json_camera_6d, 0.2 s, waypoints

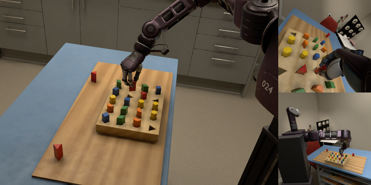R -26 -35 1041, -8 81 58, -69 37 -62, 8, tips 13 27 104, 21 46 105, 6 49 105, -8 34 48, -18 34 43. Base. Camera 675, 8 -81 -58
{"arm": {"position": [-0.026, -0.035, 1.041], "rotation": [0.719, 0.447, -0.532, -0.690, 0.373, -0.620], "gripper": 0.008, "thumb": [0.013, 0.027, 0.104], "index": [0.021, 0.046, 0.105], "middle": [0.006, 0.049, 0.105], "ring": [-0.008, 0.034, 0.048], "little": [-0.018, 0.034, 0.043]}, "base": [0.000, 0.000, 0.000]}

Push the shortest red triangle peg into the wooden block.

{"arm": {"position": [-0.035, -0.019, 1.045], "rotation": [0.737, 0.441, -0.512, -0.671, 0.382, -0.636], "gripper": 0.000, "thumb": [0.015, 0.039, 0.100], "index": [0.019, 0.040, 0.103], "middle": [0.005, 0.042, 0.102], "ring": [-0.008, 0.035, 0.048], "little": [-0.018, 0.034, 0.043]}, "base": [0.000, 0.000, 0.000]}
